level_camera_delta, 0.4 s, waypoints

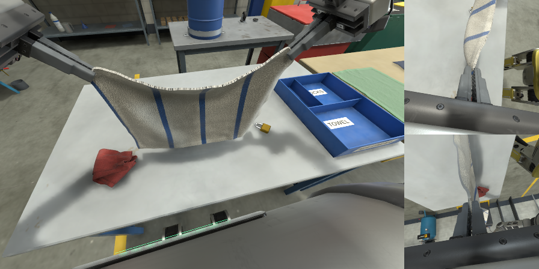R 201 134 327, -65 75 -14, 22 0 -98, 4. L -212 132 238, 65 74 14, 21 0 -98, 4. Base. Head -14 54. Camera 453, 0 81 59, 100 0 0

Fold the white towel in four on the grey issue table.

R500500500500500500496 L500500500500500500502 B500500500
